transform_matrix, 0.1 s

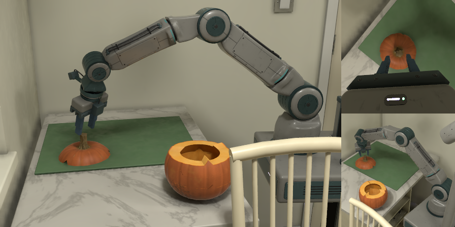R 742 38 111, 25 -27 -93, -58 -81 7, 45. Base. Camera 501 1266 588, -2 -94 -33, -100 2 0
matrix: 0.771 -0.584 0.252 0.742 -0.525 -0.808 -0.267 0.038 0.360 0.073 -0.930 0.111; gripper: 0.045
base: 0.000 0.000 0.000

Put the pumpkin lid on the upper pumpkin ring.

matrix: 0.761 -0.586 0.278 0.745 -0.542 -0.810 -0.225 0.030 0.358 0.021 -0.934 0.089; gripper: 0.047
